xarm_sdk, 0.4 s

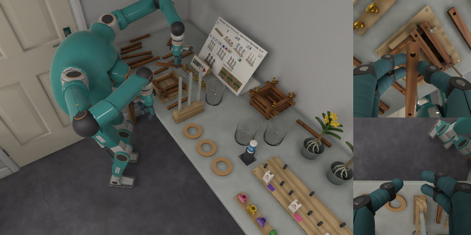R 350 -234 205, -1 -1 -100, -70 71 0, 25, tips 0 -22 146, 12 21 147, -12 20 146. L 420 189 160, 0 0 -100, 0 -100 0, 12, tips 0 15 145, 12 -14 146, -12 -14 146. Base. Camera 603 -1012 1178, -9 62 -78, 99 16 1
right.set_servo_cartesian([349.5, -233.8, 204.9, -179.8, -0.6, -135.5])
right.set_gripper_position(172)
right.move_thumb(0.0, -21.9, 145.7)
right.move_index(11.5, 21.0, 146.7)
right.move_middle(-11.5, 20.4, 146.2)
left.set_servo_cartesian([419.8, 189.1, 160.2, -179.8, 0.1, -0.1])
left.set_gripper_position(79)
left.move_thumb(0.0, 14.8, 144.7)
left.move_index(11.5, -14.1, 145.7)
left.move_middle(-11.5, -13.9, 146.0)
base.move(0.0, 0.0, 0.0)

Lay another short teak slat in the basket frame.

right.set_servo_cartesian([350.9, -234.3, 204.4, -179.8, -0.7, -135.5])
right.set_gripper_position(170)
right.move_thumb(0.0, -21.3, 145.7)
right.move_index(11.5, 20.5, 146.6)
right.move_middle(-11.5, 20.5, 146.2)
left.set_servo_cartesian([420.6, 188.5, 160.2, -179.8, 0.2, -0.2])
left.set_gripper_position(0)
left.move_thumb(0.0, -9.4, 132.6)
left.move_index(11.5, 6.7, 135.9)
left.move_middle(-11.5, 7.4, 136.5)
base.move(23.3, -44.9, 7.1)
